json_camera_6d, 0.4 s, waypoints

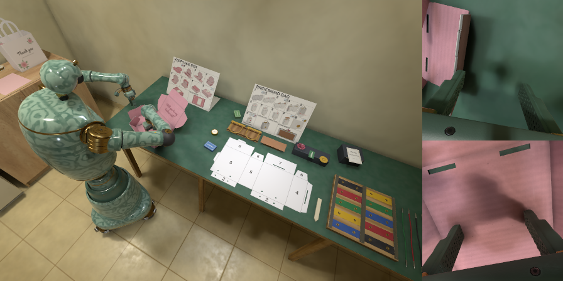R -399 -55 1428, -3 62 78, -77 48 -42, 80. L -584 -264 1528, 16 79 60, -62 -39 68, 71. Base. Camera 1109, 3 -62 -78
{"right": {"position": [-0.399, -0.055, 1.428], "rotation": [0.636, 0.617, -0.464, -0.771, 0.481, -0.417], "gripper": 0.080}, "left": {"position": [-0.584, -0.264, 1.528], "rotation": [-0.770, 0.479, -0.423, -0.618, -0.393, 0.681], "gripper": 0.071}, "base": [0.000, 0.000, 0.000]}

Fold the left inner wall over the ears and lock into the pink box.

{"right": {"position": [-0.399, -0.050, 1.433], "rotation": [0.631, 0.621, -0.464, -0.775, 0.478, -0.414], "gripper": 0.080}, "left": {"position": [-0.550, -0.239, 1.498], "rotation": [-0.771, 0.480, -0.419, -0.543, -0.149, 0.827], "gripper": 0.071}, "base": [0.000, 0.000, 0.000]}
